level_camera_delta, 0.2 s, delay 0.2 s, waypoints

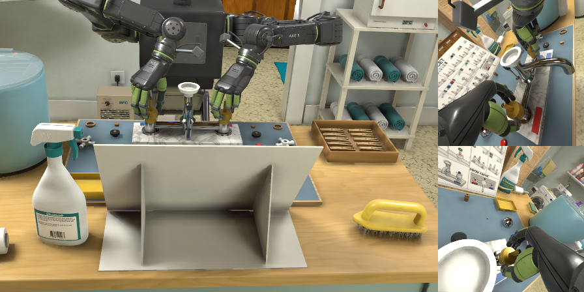R -143 644 1274, 0 100 -1, -63 0 -77, 39, tips 15 20 125, 24 74 126, 7 74 125, -10 40 65, -21 39 59. L 59 644 1293, 0 100 -1, 63 1 77, 39, tips 15 -20 125, 24 -74 126, 6 -74 126, -10 -41 66, -21 -39 59. Base. Camera 744, 3 50 86, 100 -7 0

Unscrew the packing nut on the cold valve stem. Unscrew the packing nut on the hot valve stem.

R501500500500509500481t500512498i499493499m500493498r500500500l500500499 L500500500500509500480t500492499i500506500m500506500l500500499
